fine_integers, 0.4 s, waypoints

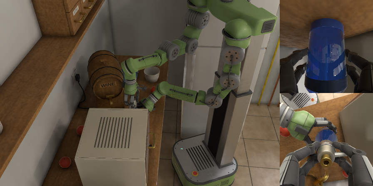R 581 42 212, 0 0 -100, 60 80 0, 27, tips 20 -21 146, 18 22 146, -18 19 145, -18 -20 146. L 580 42 84, 84 22 -50, -26 97 -1, 79, tips 19 48 146, 18 -47 146, -18 -46 146, -18 46 146. Base. Camera 849 1197 1286, -20 -74 -65, -95 30 -4
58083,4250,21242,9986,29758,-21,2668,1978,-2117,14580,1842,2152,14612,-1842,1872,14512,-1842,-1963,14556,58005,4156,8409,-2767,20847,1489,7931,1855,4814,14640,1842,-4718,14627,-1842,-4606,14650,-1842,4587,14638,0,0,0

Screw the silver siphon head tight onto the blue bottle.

58070,4266,21245,21876,22597,-13,1172,1853,499,13366,1842,-1637,12655,-1842,-1374,12793,-1842,1585,12669,57989,4161,8351,-2738,20853,1577,6470,1842,2395,14355,1842,-1030,13943,-1842,-972,13944,-1842,899,13852,16,-3,1
